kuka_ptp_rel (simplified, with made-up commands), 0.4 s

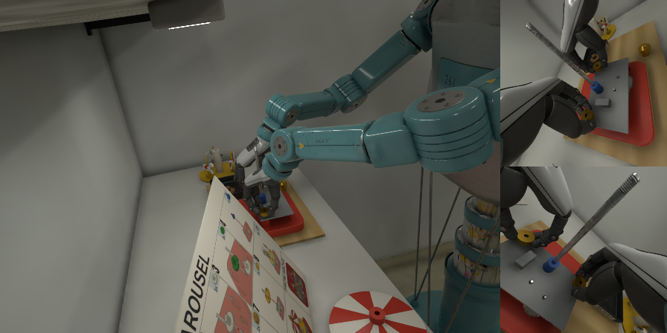R joints 49 20 -46 81 22 -70 34, 597 -136 880, -1 0 -100, 99 11 -1, 18, tips 15 30 124, 23 63 125, 7 64 125. L joints 78 11 -94 64 65 -41 20, 583 -13 880, -1 1 -100, -74 67 1, 18, tips 16 -31 124, 24 -64 125, 6 -64 125. Torso joints 346. Base. Camera 624 678 1338, -3 -90 -44, -99 9 -13

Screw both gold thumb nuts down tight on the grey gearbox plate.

R: PTP_REL {A1 -0.46, A2 -6.07, A3 1.13, A4 -2.19, A5 -13.21, A6 -10.42, A7 18.47}
R: GRIP(3.1)
R: SET_thumb({thumb_x -0.1, thumb_y -2.7, thumb_z 0.7})
R: SET_index({index_x 0.8, index_y 1.3, index_z 0.1})
R: SET_middle({middle_x -0.5, middle_y 1.3, middle_z 0.9})
L: PTP_REL {A1 -2.28, A2 -2.78, A3 7.07, A4 -11.62, A5 22.73, A6 -4.01, A7 -43.57}
L: GRIP(2.8)
